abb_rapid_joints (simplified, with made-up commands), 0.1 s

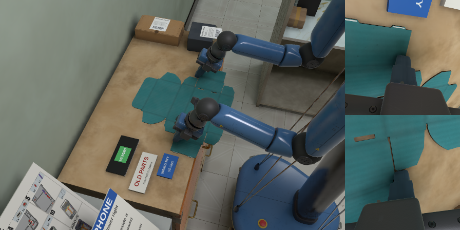R joints -8 1 101 -3 -77 -82, 533 -168 15, 43 0 -90, 90 0 43, 0. L joints -7 1 101 -3 -77 97, 536 170 18, 43 0 -90, 90 0 43, 0. Torso joints 786. Base. Camera 379 818 1040, 16 -58 -80, -96 -27 1
T_ROB_R: MoveAbsJ [-7.5,1.0,100.9,-3.2,-76.8,-82.5], v10, fine, tool0;
T_ROB_R: g_MoveTo 0.0;
T_ROB_L: MoveAbsJ [-7.1,1.3,100.9,-2.9,-76.9,96.8], v10, fine, tool0;
T_ROB_L: g_MoveTo 0.0;
Set_torso [785.8];
Set_base [0.0,0.0,0.0];

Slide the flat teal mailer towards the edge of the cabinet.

T_ROB_R: MoveAbsJ [-7.5,1.1,100.8,-3.2,-76.9,-82.5], v10, fine, tool0;
T_ROB_L: MoveAbsJ [-7.0,0.5,101.5,-3.0,-77.4,96.9], v40, fine, tool0;
Set_base [-0.2,0.0,0.0];
